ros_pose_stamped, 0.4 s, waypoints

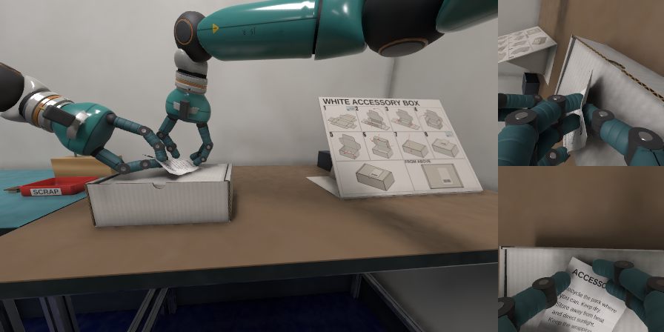R 585 155 908, 26 26 -93, 14 -96 -23, 27, tips 0 -19 143, 12 19 144, -12 32 145. L 506 176 914, 25 -83 -50, -31 42 -85, 0, tips 0 7 145, 12 -4 146, -12 -6 146. Base. Head 0 12. Camera 189 0 967, 98 0 -21, 0 -100 0
right_pose: {position: {x: 0.5845, y: 0.1551, z: 0.9081}, orientation: {x: -0.981, y: -0.054, z: -0.137, w: 0.127}}
right_gripper: {position: 0.0271}
right_thumb: {thumb_x: 0.0000, thumb_y: -0.0187, thumb_z: 0.1426}
right_index: {index_x: 0.0115, index_y: 0.0190, index_z: 0.1442}
right_middle: {middle_x: -0.0115, middle_y: 0.0320, middle_z: 0.1452}
left_pose: {position: {x: 0.5058, y: 0.1764, z: 0.9135}, orientation: {x: -0.199, y: 0.842, z: -0.501, w: 0.027}}
left_gripper: {position: 0.0000}
left_thumb: {thumb_x: 0.0000, thumb_y: 0.0071, thumb_z: 0.1451}
left_index: {index_x: 0.0115, index_y: -0.0042, index_z: 0.1459}
left_middle: {middle_x: -0.0115, middle_y: -0.0064, middle_z: 0.1463}
base: {forward: 0.0000, left: 0.0000, turn_left: 0.000}
head: {pan: -0.001, tilt: 0.212}

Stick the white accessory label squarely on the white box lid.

right_pose: {position: {x: 0.5839, y: 0.1550, z: 0.9096}, orientation: {x: -0.981, y: -0.055, z: -0.136, w: 0.127}}
right_gripper: {position: 0.0414}
right_thumb: {thumb_x: 0.0000, thumb_y: -0.0267, thumb_z: 0.1446}
right_index: {index_x: 0.0115, index_y: 0.0270, index_z: 0.1460}
right_middle: {middle_x: -0.0115, middle_y: 0.0385, middle_z: 0.1463}
left_pose: {position: {x: 0.5063, y: 0.1768, z: 0.9134}, orientation: {x: -0.199, y: 0.842, z: -0.500, w: 0.028}}
left_thumb: {thumb_x: 0.0000, thumb_y: -0.0040, thumb_z: 0.1393}
left_index: {index_x: 0.0115, index_y: 0.0058, index_z: 0.1414}
left_middle: {middle_x: -0.0115, middle_y: 0.0020, middle_z: 0.1424}
head: {pan: -0.004, tilt: 0.214}
